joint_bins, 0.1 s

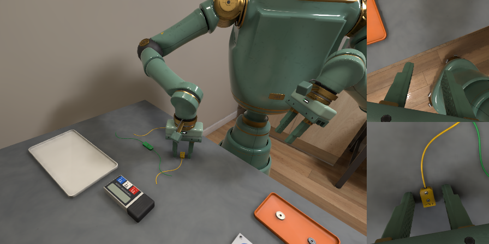R joints 30 60 -47 108 88 -98 68, 385 -346 12, 1 0 -100, 2 -100 1, 37. L joints 50 10 -58 108 89 -118 40, 397 -54 141, 9 -37 -92, -96 -26 1, 38. Torso joints 366. Camera 861 -330 459, -83 -4 -56, -8 99 6

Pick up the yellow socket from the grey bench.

128 128 128 128 128 128 128 1 128 128 128 128 128 128 128 88 128
